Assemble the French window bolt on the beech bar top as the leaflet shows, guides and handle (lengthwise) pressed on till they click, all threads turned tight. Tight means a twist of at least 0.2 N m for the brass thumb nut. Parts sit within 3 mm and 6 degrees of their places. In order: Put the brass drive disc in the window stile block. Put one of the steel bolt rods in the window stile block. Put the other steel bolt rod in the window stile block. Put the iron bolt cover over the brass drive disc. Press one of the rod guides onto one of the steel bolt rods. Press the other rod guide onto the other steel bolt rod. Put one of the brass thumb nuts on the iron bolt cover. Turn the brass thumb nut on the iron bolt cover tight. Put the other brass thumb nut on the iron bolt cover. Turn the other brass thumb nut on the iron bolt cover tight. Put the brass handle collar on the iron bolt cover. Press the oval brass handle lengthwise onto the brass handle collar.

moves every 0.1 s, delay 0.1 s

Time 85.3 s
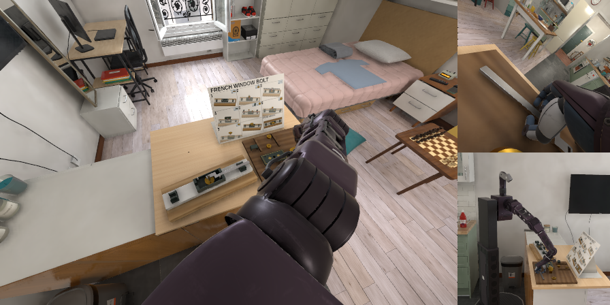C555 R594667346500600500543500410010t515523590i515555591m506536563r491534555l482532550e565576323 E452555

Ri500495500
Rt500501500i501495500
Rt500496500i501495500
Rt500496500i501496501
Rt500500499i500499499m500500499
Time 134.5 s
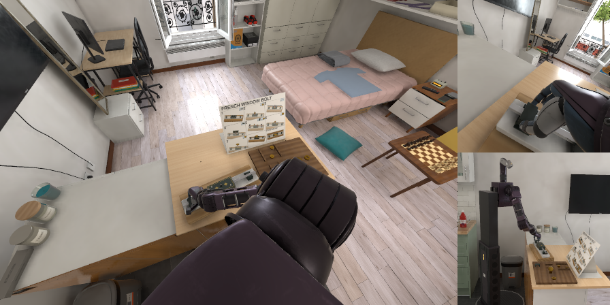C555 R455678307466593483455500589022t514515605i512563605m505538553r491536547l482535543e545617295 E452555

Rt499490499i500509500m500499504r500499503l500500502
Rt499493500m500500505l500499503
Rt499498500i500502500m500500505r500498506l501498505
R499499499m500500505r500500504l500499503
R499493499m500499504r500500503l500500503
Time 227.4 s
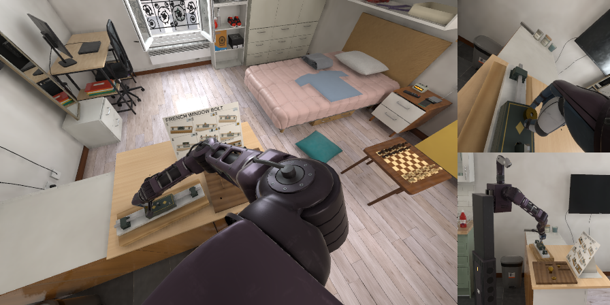C555 R408673299501600500401501515009t507523604i513552604m506537556r492533550l483533545e488599312 E452555

R500499501
Rt515531486i505473486m500501499r500501499l500501499
hold
hold
R501500500500515500500t515532486i504474487r499501499l500501499
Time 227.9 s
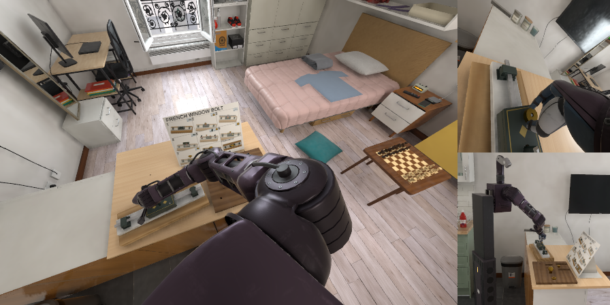C555 R407673300500600500405500532009t506523603i514551604m506537553r492534548l482534543e488601310 E452555

R501500500500529500500
R501500499500538500500e492513476
R501500499500536500500t518532485m500500499r500501499
R501499499501525500500
Rt522532485i503474486r500501500
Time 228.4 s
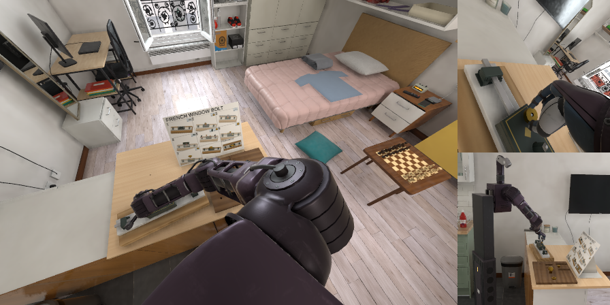C555 R408673300500600500430500571007t502524603i516551604m506538553r491535547l482535543e486606301 E452555

hold
hold
R502499499500501499500t514517495i501485494
Rt500501500i501500500
Rt500498500i500502500
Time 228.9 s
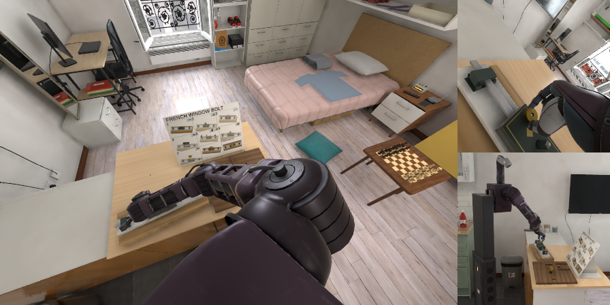C555 R408673300500600500434500575008t501524603i517551605m506537552r491536547l482535542e485606300 E452555

Rt500496500i499504500
R501500499t504489500i499510500m500499502r500500501l500499501
Rt507490501i497512500m500499506l500498504
Rt508495501m500498506r500498505l500499503
Rt507499501i498502500m499500505r500499503l501498503
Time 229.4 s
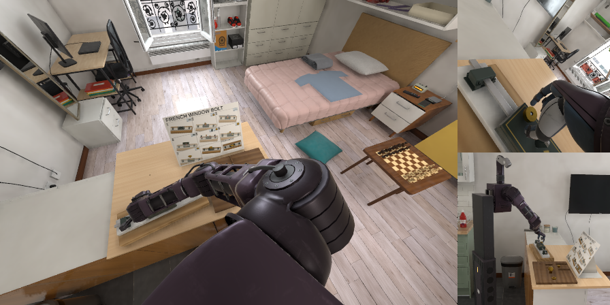C555 R408673300500600500434500575024t508513603i514565605m506536557r492535549l482533545e485606300 E452555

R500497499t504501501i499499500m499501504r500498503l501499504
R500493499m500501503r500499503
R507483503500501500500t501501500m500500502
R519470509500502500500
R535464516500505500500t501499500i500501500m500500501r500500502l500500501e533494534
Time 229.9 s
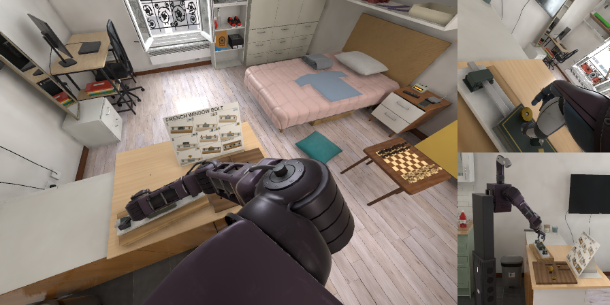C555 R411667302500600500435500576023t512515604i513564605m505536562r492533554l482532549e489605305 E452555

R549468523500508500500e542491538
R558477527500509500500e540475548
R562486528500509500500e536461551
R564493530500509499500e539461544
R565498531499510499500e548473530
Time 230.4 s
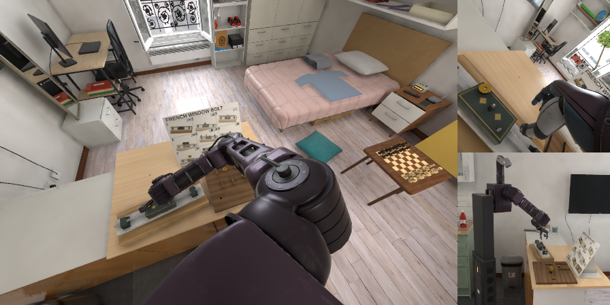C555 R437657314499600501446499584025t512513604i513565605m505537562r492533555l482532550e508593326 E452555

R564503530499509499500e554483519
R564507530500509499500e556486512
R563511531500508499500e554485507
R562514531500509499500e551484503
R559519532500509499500e545486500
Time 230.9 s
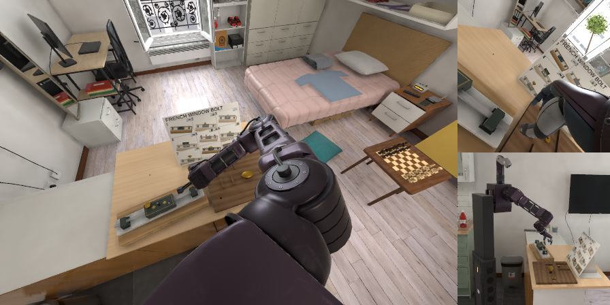C555 R468661330500600500459500591025t512513604i513565605m505537562r492533555l482532550e533585332 E452555

R556524533500509500500e538489497
R551531533500509500500e528495495
R546539534500510500500e516502494
R534540530501510499500
R520533522501507499500
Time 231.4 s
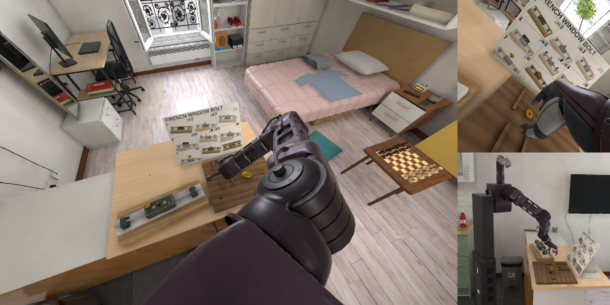C555 R491676346500600500474500597025t512513604i513565605m505537562r492533555l482532550e544584330 E452555

R507521512501504500500
R502510505
R500503501
R500500499
hold
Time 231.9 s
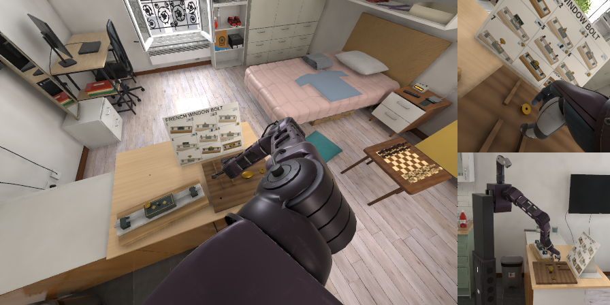C555 R494682349500600500478500597025t512513604i513565605m505537562r492533555l482532550e543587328 E452555

hold
R499501503
R499503507
R499508514
R499513518499500500500
R499515515
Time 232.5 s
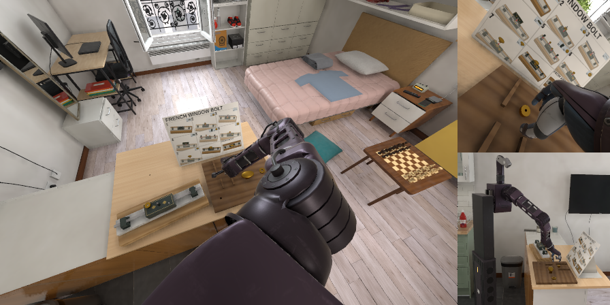C555 R494684353500600500478500597025t512513604i513565605m505537562r492533555l482532550e541589328 E452555

R499513508
R499512502
R499512499
R500511499
R500508499
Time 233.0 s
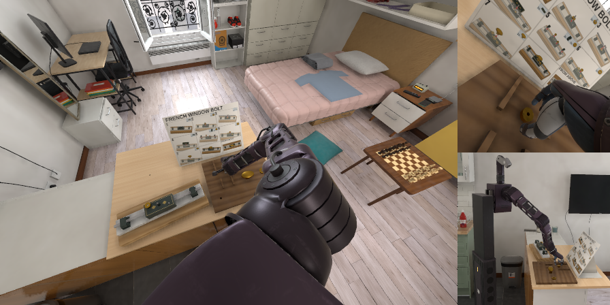C555 R494691356500600499478501597025t512513604i513565605m505537562r492533555l482532550e538593326 E452555

R500505500
hold
hold
Rt500505500i499496500
hold
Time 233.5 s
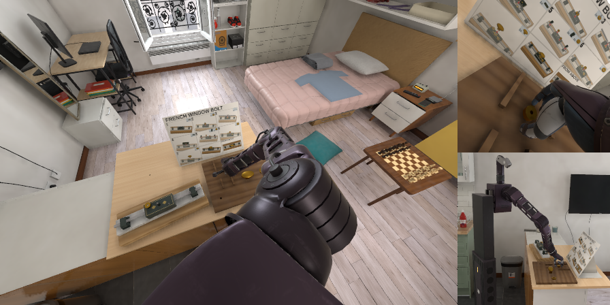C555 R494693357500600499478501597023t512514604i513564605m505537562r492533555l482532550e537594326 E452555

Ri500496500
Rt500504500i500496500
Ri500496500
Rt500503500i500496500
Rt500504500i500496500
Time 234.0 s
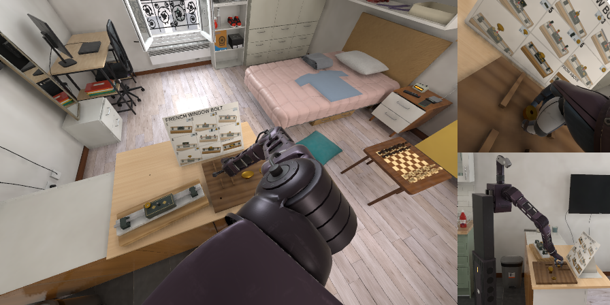C555 R494693357500600499478501597014t513520604i513558605m505536562r492533555l482532550e537594326 E452555

Ri500496500
Rt500499500i500501500
Rt500505499i501495499m500500499r500501499
Rt501511497i502489497m500500497r500500498l501500498
Rt501515496i502486496r500500497
Rm500500497l501500498
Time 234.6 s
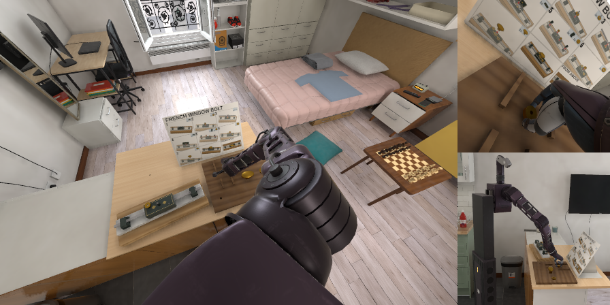C555 R494693357500600499478501597011t513523604i513556605m505537560r492534554l482532549e537594326 E452555

Ri502486496m500500497r500500498l501500498
Rr500500498
Rt502514496m500500497r500500498l500500498
Ri501487496r500500498l500500498
hold
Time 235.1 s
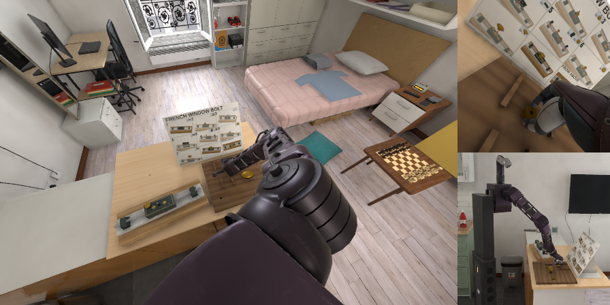C555 R494693357500600499478501597010t512523604i514555605m505537556r492533551l483532546e537594326 E452555

R499497499m500500498r500501498l500501498
R499492499
R492481494500497500500
R478466485500491500500t503514496m500501499r500501499l500501499e505478513
R462458475500485500500
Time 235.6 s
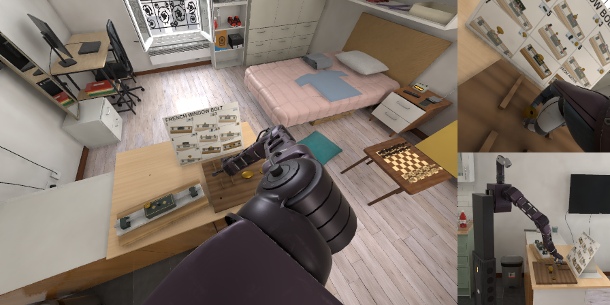C555 R492688355500600499475501597010t512523604i513555605m506537554r492534549l482533544e539590328 E452555

R451460469500481500500
R444466465500479500500
R441472463500479500500t501514496r499501499l500501499
R441477462500480500500e468499505
R440480461500479500500
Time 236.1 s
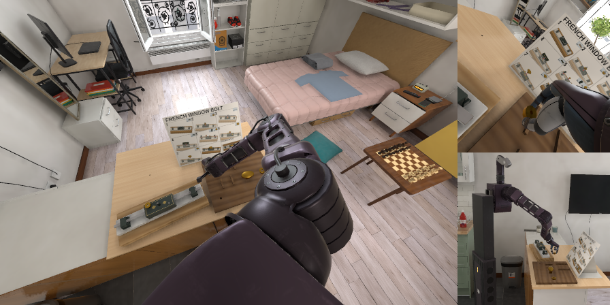C555 R467672340500600500446500584010t513523604i513555605m506538553r492535547l482535543e530586332 E452555

R439484461500477500500
R438490460499474500500e455502498
R448497467499475500500
R465504477500478500500
R482507488500484500500
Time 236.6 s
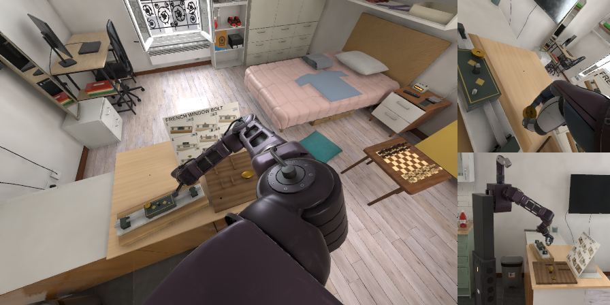C555 R440667323501600500417501556010t513523604i513555605m506538553r491536547l482535542e512587331 E452555

R494504495500492501500
hold
hold
hold
hold
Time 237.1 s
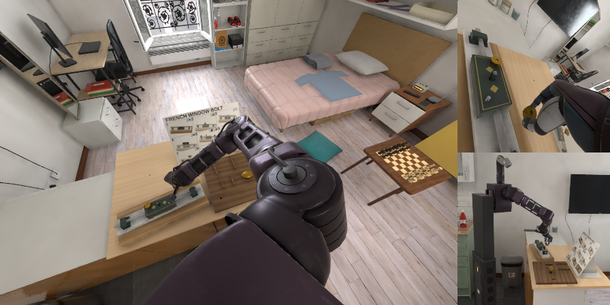C555 R437668321500600500412500547010t513523604i513555605m506538553r491536547l482535542e510587331 E452555

hold
R500500499
hold
R500500498
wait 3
B497497500
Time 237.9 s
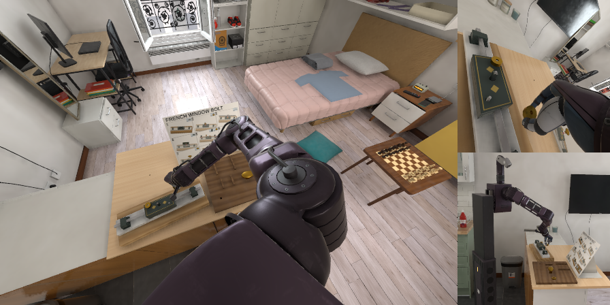C555 R437668321500600500412500547010t513523604i513555605m506538553r491536547l482535542e510588330 E452555

B488488500
B476477500
B468469500
Rt500514496 B465467500
B470471499
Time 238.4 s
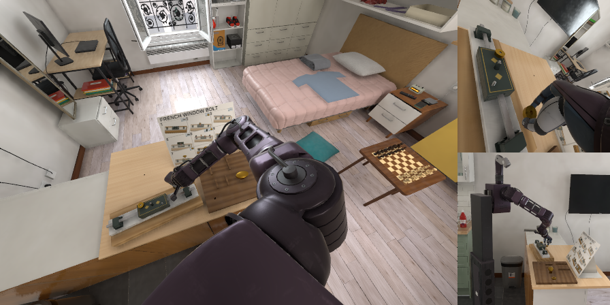C555 R438668320500600500412500547010t513523604i513555605m506538553r491536547l482535542e514587331 E452555

B479480499
B491491500
hold
hold
hold
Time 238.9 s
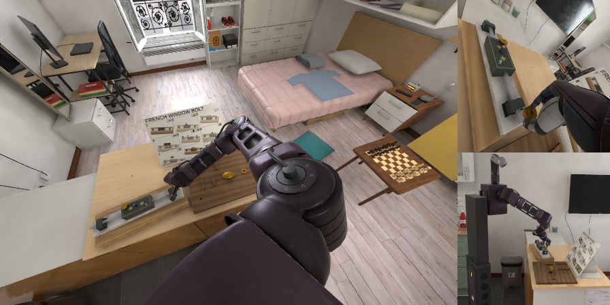C555 R436668320500600500412500547010t512523604i513555605m506538553r491536547l482535542e510588330 E452555

hold
hold
hold
hold
hold
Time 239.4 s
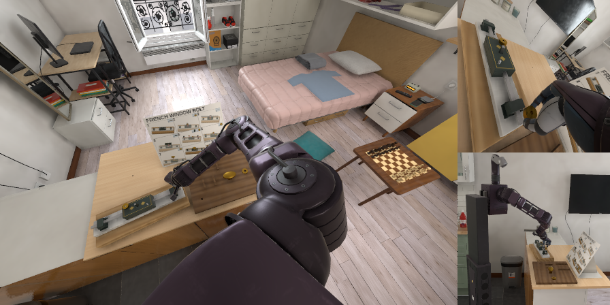C555 R436668321500600500412500547010t512523604i513555605m506538553r491536547l482535542e510588330 E452555

hold
hold
R493498494500496500500
R483495488500491500500
R465491477500485500500
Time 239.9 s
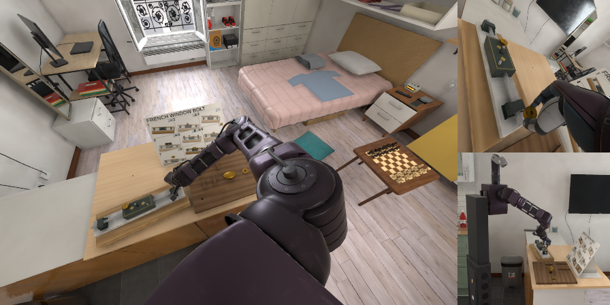C555 R435668319500600499410500545010t512523604i513555605m506538553r491536547l482535542e507587330 E452555

R450488468500482500500t503514496e454491491
R440489462500479500500e443489484
R441494463501479500500e442489477
R456505471501481500500
R474512482500485500500
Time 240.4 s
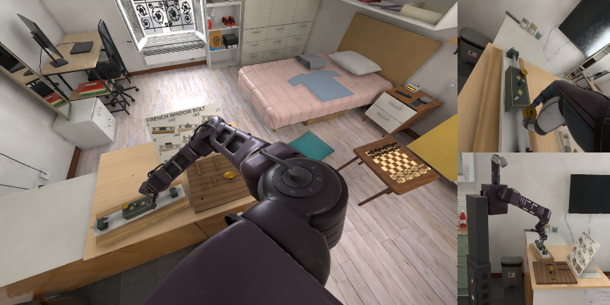C555 R411665304501600500401501514010t513523604i513555605m506538553r491536547l482535542e484583322 E452555

R490511492500491500500
hold
hold
hold
hold
